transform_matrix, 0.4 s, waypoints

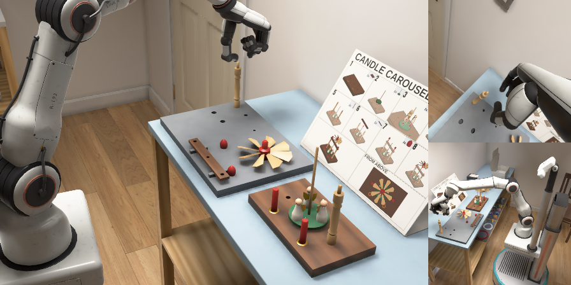R 690 330 1011, 0 -2 -100, 97 23 -1, 17, tips 24 39 154, 24 94 157, 9 62 105, -14 57 94, -30 55 85. Base. Camera 129 -967 1609, 29 80 -53, 94 -34 0
matrix: -0.227 0.974 -0.003 0.690 0.974 0.227 -0.015 0.330 -0.014 -0.006 -1.000 1.011; gripper: 0.017; thumb: 0.024 0.039 0.154; index: 0.024 0.094 0.157; middle: 0.009 0.062 0.105; ring: -0.014 0.057 0.094; little: -0.030 0.055 0.085
base: 0.000 0.000 0.000

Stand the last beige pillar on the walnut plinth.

matrix: -0.263 0.965 0.001 0.693 0.965 0.263 -0.003 0.363 -0.003 0.000 -1.000 0.999; thumb: 0.024 0.039 0.155; ring: -0.014 0.057 0.093
